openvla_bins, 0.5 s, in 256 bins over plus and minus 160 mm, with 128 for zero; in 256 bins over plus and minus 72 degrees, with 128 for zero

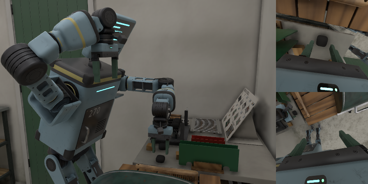R -117 -55 827, 2 98 18, -41 17 -90, 110. L 109 286 1083, 2 98 18, -95 -4 32, 54. Base. Camera 532, -2 -98 -18

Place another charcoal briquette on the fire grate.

128 128 128 128 128 128 255 128 151 132 128 128 128 125 128 128 128
